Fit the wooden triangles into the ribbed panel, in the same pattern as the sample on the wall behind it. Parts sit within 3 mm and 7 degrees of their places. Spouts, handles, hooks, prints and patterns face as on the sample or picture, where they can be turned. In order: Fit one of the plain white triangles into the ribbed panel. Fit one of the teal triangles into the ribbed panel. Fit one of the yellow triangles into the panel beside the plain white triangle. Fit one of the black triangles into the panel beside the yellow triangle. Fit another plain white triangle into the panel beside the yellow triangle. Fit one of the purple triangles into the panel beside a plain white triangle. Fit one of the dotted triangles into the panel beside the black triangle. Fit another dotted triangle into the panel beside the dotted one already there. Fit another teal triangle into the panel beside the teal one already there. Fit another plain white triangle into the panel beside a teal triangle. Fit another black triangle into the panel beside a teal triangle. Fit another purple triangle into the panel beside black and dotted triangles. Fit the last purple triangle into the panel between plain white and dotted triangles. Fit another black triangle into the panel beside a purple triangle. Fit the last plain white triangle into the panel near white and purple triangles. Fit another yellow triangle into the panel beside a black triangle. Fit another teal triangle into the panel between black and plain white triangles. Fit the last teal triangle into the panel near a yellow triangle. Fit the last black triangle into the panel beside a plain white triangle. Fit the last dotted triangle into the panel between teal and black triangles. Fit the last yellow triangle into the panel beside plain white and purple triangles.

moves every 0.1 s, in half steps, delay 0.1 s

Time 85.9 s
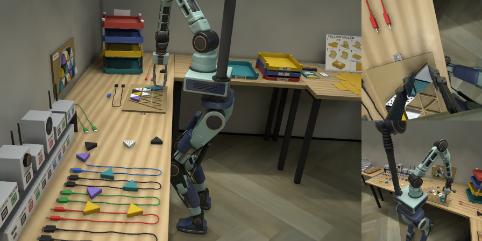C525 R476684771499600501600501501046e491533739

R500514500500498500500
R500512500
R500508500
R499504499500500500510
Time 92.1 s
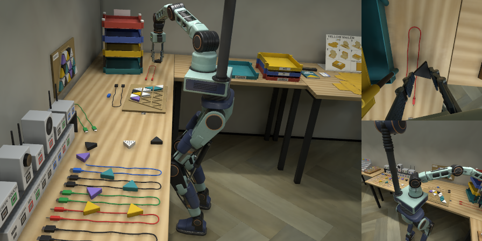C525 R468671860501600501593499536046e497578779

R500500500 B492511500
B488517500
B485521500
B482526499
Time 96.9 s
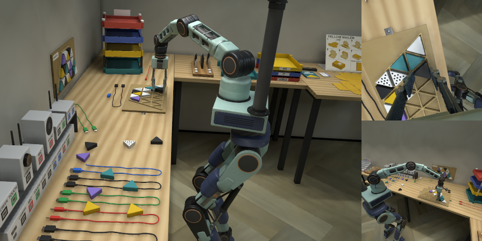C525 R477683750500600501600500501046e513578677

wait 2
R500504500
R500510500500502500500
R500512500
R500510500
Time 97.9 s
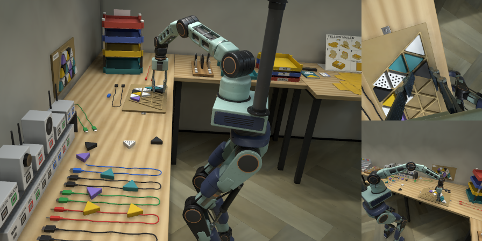C525 R477686750500600501600500501050e512580677

hold
R500498500
R500486500
R497474494500500500512
R489464471500498500500
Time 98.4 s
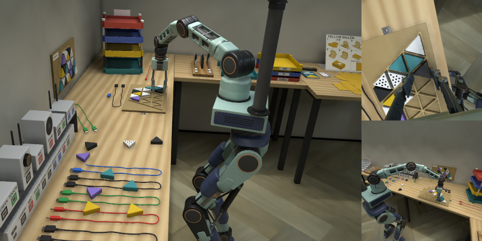C525 R477685750500600501600500500051e512579677

R482462443500494500500
R473470416500490500500
R469484403500490500500
R465494396499488499500
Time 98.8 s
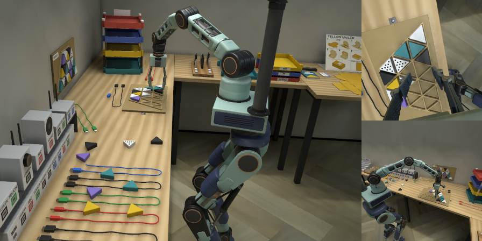C525 R472677736499600501600501506063e509562666

R466498397499486499500
R465500396500486500500
R467498399500488500500
R466498397499488499500
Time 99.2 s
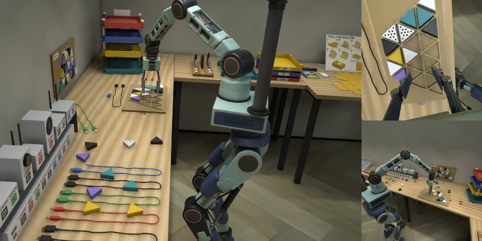C525 R465677716499600502599501514063e506554657

R465500396499486499500
R467502399499486499500
R467500399499488499500
R465498396500488500500
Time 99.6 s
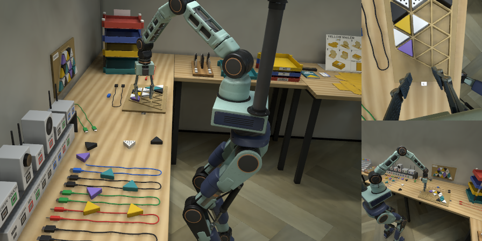C525 R457677690500600501597500525063e502547641

R465500396500486500500
R467500399499486499500
R466500397497486500500
R466500397499488501500
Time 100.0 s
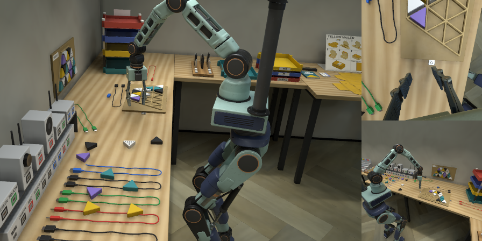C525 R450677670500600501594500534063e499544632

R465500399500488500500
R466500397500486500500
R467500399500486500500
R467500399500488500500
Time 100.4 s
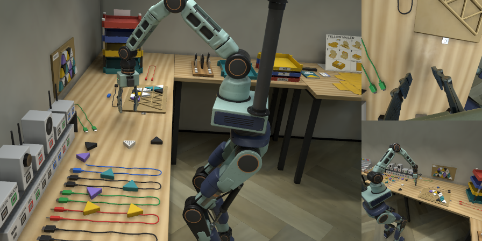C525 R442677647499600501590500544063e497543620

R465500399499488499500
R466500397497486500500
R465500399499486501500
R466500397500486500500
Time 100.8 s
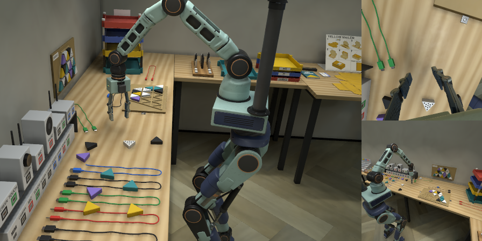C525 R435677624499600501585500552063e495544608

R465502396500486500500
R463500397499488501500
R466500397499488501500
R466500400500486500500
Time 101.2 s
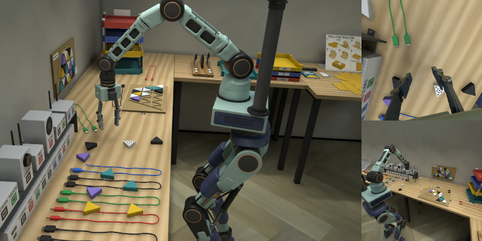C525 R426677598499600501579500561063e492550594

R466502397500486500500
R465502396499486501500
R467504399499488501500
R467510404499488501500
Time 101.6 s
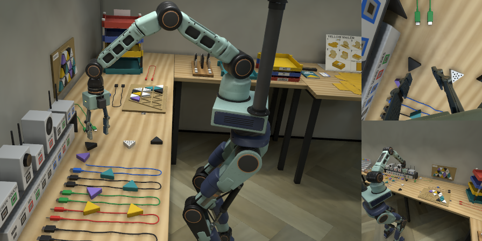C525 R419677575499600501572500569063e490558584

R470516416499486501500
R478526439499488501500
R487534460499492501500
R494530479499494501500
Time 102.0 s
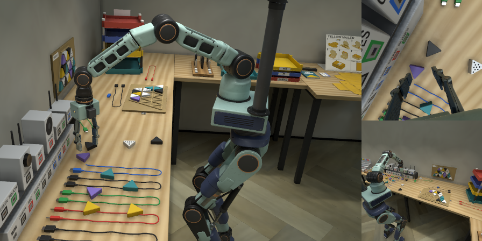C525 R413682559499600500566500576063e486568577

R497520494
R500510500
R501504501500500500500
R500500500
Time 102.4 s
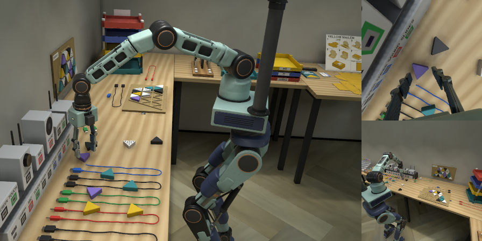C525 R412685557499600500564501577063e486570577

hold
R500502500
R500508503
R500516503
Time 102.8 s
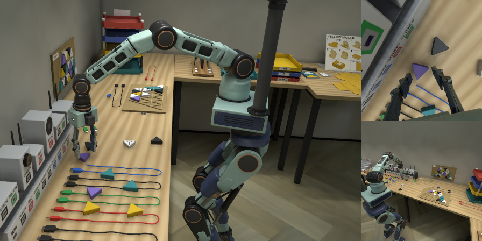C525 R413686558499600500564500577063e486571577

R500518503
R501514501
hold
R500502500
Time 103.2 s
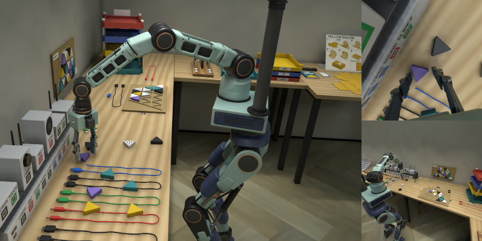C525 R413689558499600500564500577063e485572577

R500500500500500500479
hold
hold
hold
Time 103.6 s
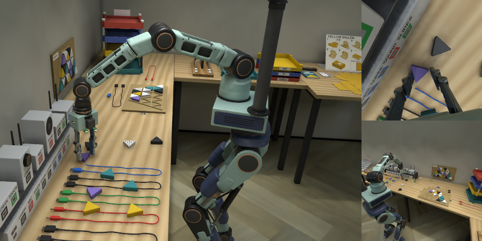C525 R413689558499600500564501577047e485572577

hold
hold
R500498500500500500495
R500486500
R500470503
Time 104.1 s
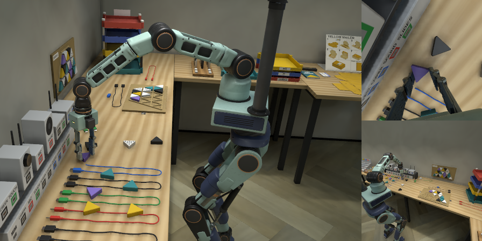C525 R413689558499600500564500577046e485572577

R507450519500502500500
R514436541500504500500
R525446570500508500500
R531468594499514499500
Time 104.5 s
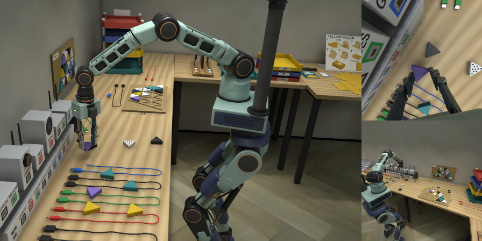C525 R416676567498600500567501575046e489559582

R534486603499514499500
R535494607501514499500
R538498607501514499500
R537500606501514499500
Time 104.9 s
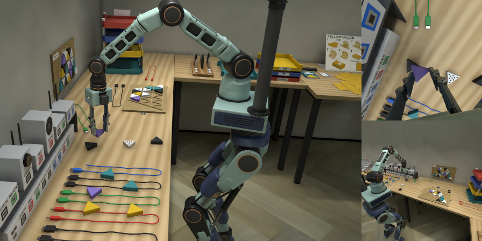C525 R423675587498600500573501568046e492551590

R537500606501516499500
R537500606501516499500
R537500606501514499500
R535500604500514500500
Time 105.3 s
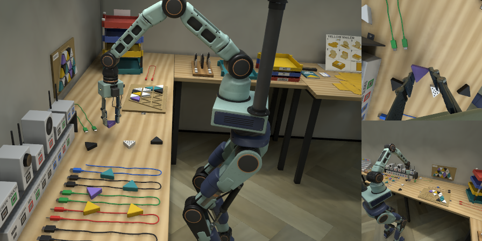C525 R432675614499600500582501558046e495544604

R535500604500514500500
R535498604501514499500
R535500604501514499500
R534500603500514500500
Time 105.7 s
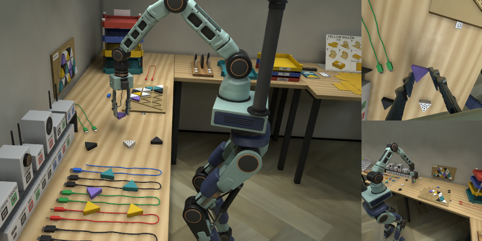C525 R439675634499600500587501550046e497542613

R535500607500516500500
R535500607500516500500
R535500607501514499500
R535500604501514499500
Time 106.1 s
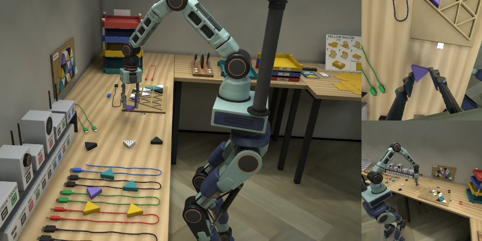C525 R447675658499600500592501539046e499542625

R535500604501514501500
R537500606501514501500
R535500604500514500500
R535500604500514500500
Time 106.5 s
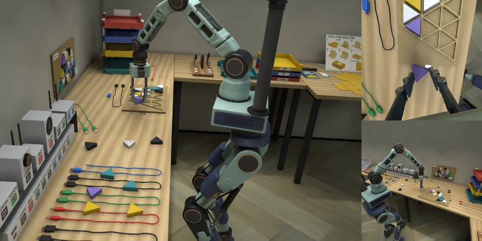C525 R455675681499600501596501529046e502544637

R537500606501514499500
R537500606503514500500
R535500607501516501500
R535500607501516501500
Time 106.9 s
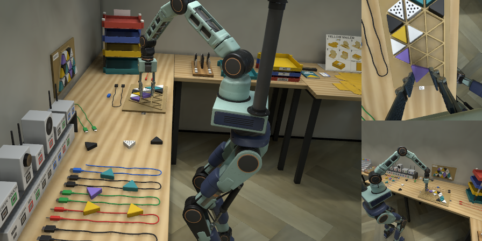C525 R463675705499600501598500519046e505549649

R535502607500514500500
R534504603500514500500
R533508599501514501500
R530514590503512500500
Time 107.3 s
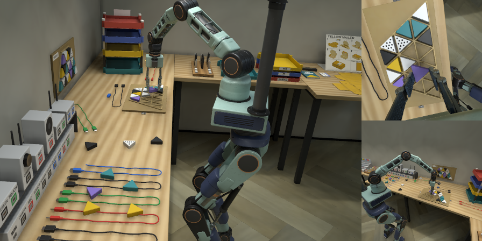C525 R471675728500600500600500507046e508557662

R522526564503510500500
R512536536
R505532517501502501500
R500522503
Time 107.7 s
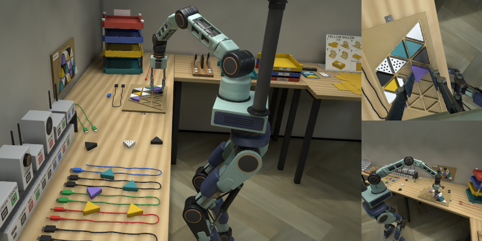C525 R475681740500600501600500501046e510568671

R499510499
hold
R500500500
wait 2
R500506500499500499500
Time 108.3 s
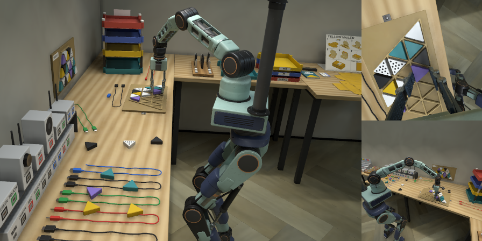C525 R475683741499600501600501501046e510570672

R500510500
R500514500
R499510501500502500500
R499508501
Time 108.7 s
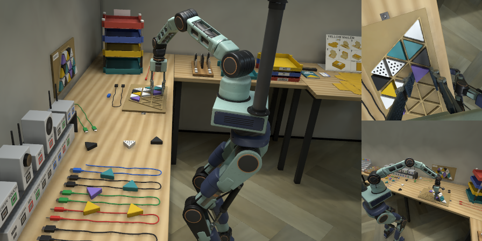C525 R475685740500600501600500501046e510571672

R500506500500500500510
R501502499500500500505
R500500500
hold
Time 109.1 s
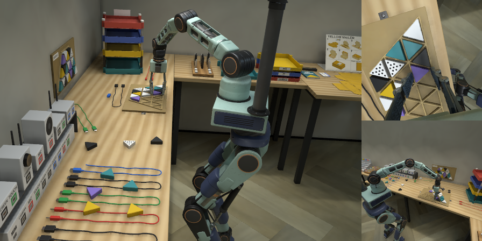C525 R475686741500600500600500500052e510572672

R500498500
R500486500
R499474496500500500512
R495464469500498500500
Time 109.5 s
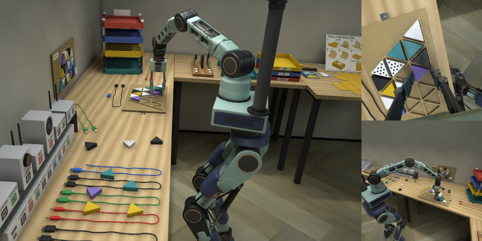C525 R475684741500600501600500500051e510572672

R490460437
R484470410501496499500
R483486398500494497500
R482496391499492499500
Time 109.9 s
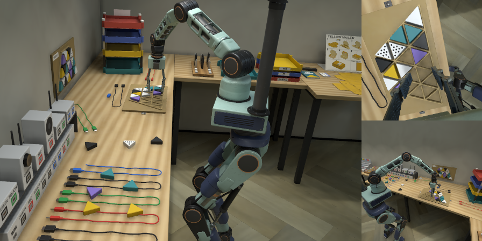C525 R473678725500600501600500503063e508559664

R483498392500494500500
R485498391499494499500
R483498389497494500500
R483500392497494500500
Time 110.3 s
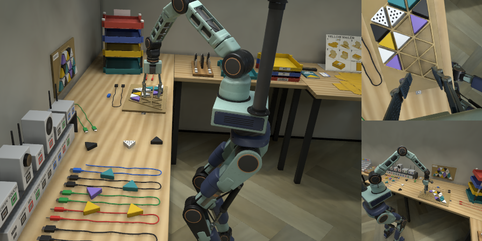C525 R469677701500600501600500508063e506548650

R482500393499494499500
R482500391499492499500
R482500391500492500500
R483500392500494500500
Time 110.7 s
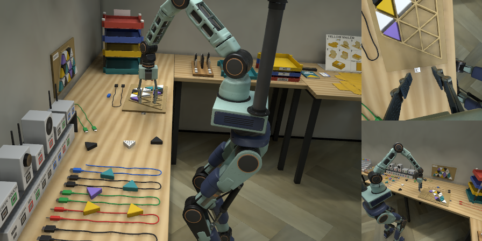C525 R465677677500600501599500513063e505541637

R483500392499494499500
R480500392499494499500
R482500391499494499500
R482500391499494501500
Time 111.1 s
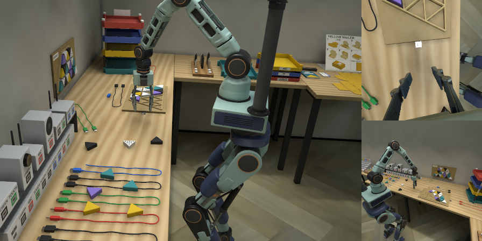C525 R460677653500600501598500518064e503537624

R482500391499492501500
R483500392499492499500
R482500393499494499500
R482500393500494500500
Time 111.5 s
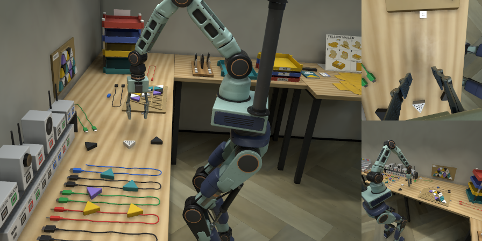C525 R456677629500600501597500523063e503536610

R482500391499494501500
R482500393499494501500
R483500395500494500500
R483500392499492499500
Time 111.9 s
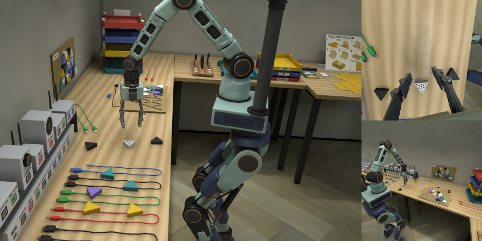C525 R452677602500600501596500528063e504537593

R480500392499492499500
R480500395499494501500
R482500393499494501500
R483500392500494500500
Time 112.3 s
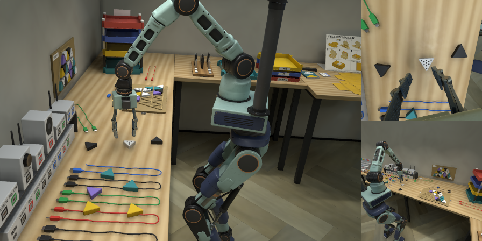C525 R448677581500600500595500532063e504539584

R482500393500494500500
R482502391499494501500
R480502392499494501500
R480500392499492501500
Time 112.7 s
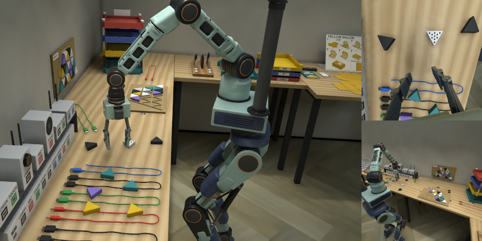C525 R444677556500600500593500537063e505544572

R482500393499492501500
R482500393499494501500
R480502392499494501500
R480502392499494501500
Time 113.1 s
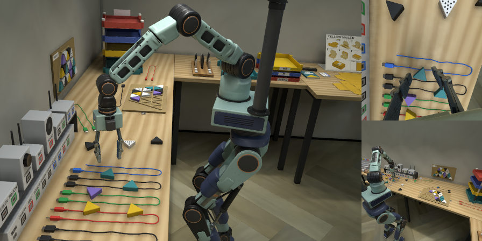C525 R440677532500600500591500542063e505553561

R482504393497494500500
R484510399497494500500
R484516410499494501500
R488526429499494501500
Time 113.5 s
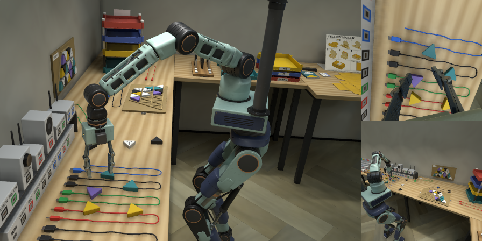C525 R436679507500600500589500546063e503571549

R490534454499494501500
R494530479
R497520494
R500510500
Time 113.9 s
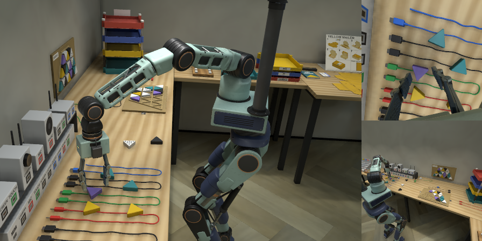C525 R435685501500600500587500549063e501580547

hold
hold
hold
R499504501500498500500
